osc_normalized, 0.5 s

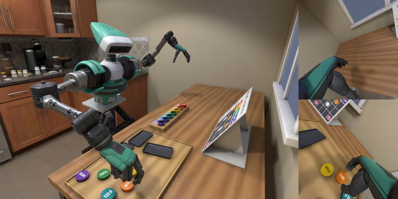R 534 -563 55, 0 0 -100, 98 22 0, 50, tips 15 14 124, 23 80 125, 6 80 125, -10 40 66, -21 39 60. L 430 421 309, 1 0 -100, -91 -42 -1, 96, tips 15 12 123, 21 -106 124, 4 -106 125, -13 -107 122, -28 -104 102. Base. Camera 776 -893 464, -41 85 -34, 90 43 0

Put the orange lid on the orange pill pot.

[0.001, 0.030, -0.183, 0.000, 0.000, 0.000, 0.12, -0.002, 0.040, -0.001, -0.004, -0.032, -0.004, 0.000, -0.035, 0.000, 0.000, 0.000, 0.000, 0.000, 0.000, 0.000, 0.000, 0.000, 0.000, 0.000, 0.000, 0.000, -1.00, 0.000, 0.000, 0.000, 0.000, 0.000, 0.000, 0.000, 0.000, 0.000, 0.000, 0.000, 0.000, 0.000, 0.000, 0.000, 0.000, 0.000, 0.000]
